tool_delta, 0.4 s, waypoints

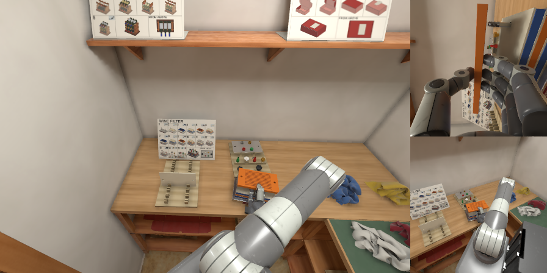R 287 836 518, 23 6 97, -2 100 -6, 8, tips 0 -18 176, 30 14 177, 0 14 178, -30 14 177. Base. Head -35 41. Camera 1853, 0 66 75, 100 0 0

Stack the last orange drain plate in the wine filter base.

R499510504502500499492t500519491i500492497m500491496r500490496 B500500500
